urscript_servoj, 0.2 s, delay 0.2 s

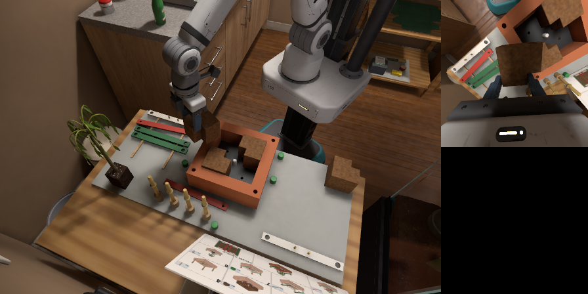R joints 5 25 104 0 50 2, 574 -44 215, 1 -1 -100, 11 99 0, 55. Torso joints 489. Camera 857 387 797, -39 -42 -82, -72 70 -1
servoj([0.0833, 0.4384, 1.8226, -0.0060, 0.8689, 0.0292])
rq_move(129)
set_torso([0.489])

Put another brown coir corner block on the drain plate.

servoj([-0.0333, 0.3471, 1.9849, 0.0075, 0.8066, -0.3201])
rq_move(152)
